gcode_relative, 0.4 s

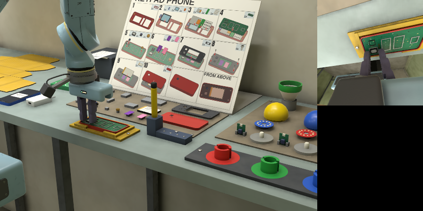R 400 -67 26, 1 0 -100, 1 -100 0, 19. Base. Camera -332 -830 421, 76 56 -34, 59 -81 -2

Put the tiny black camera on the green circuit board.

G91 G1 X14.8 Y10.1 Z21.7
